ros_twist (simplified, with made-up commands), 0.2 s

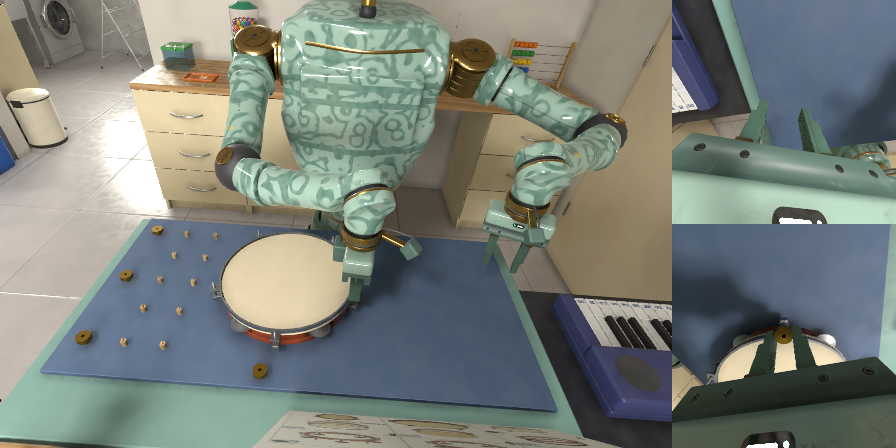R 525 10 83, 0 0 -100, 99 -10 -1, 22. L 450 296 108, 1 1 -100, -39 -92 -1, 42. Base. Camera 991 -29 603, -78 -1 -62, -5 100 5

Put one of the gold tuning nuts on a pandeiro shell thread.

right_twist: {linear: {x: 0.003, y: 0.000, z: -0.020}, angular: {x: 0.00, y: 0.00, z: 0.00}}
right_gripper: {position: 0.001}
left_twist: {linear: {x: 0.000, y: 0.000, z: 0.000}, angular: {x: 0.00, y: 0.00, z: 0.00}}
left_gripper: {position: 0.042}
cmd_vel: {linear: {x: 0.000, y: 0.000}, angular: {z: 0.00}}
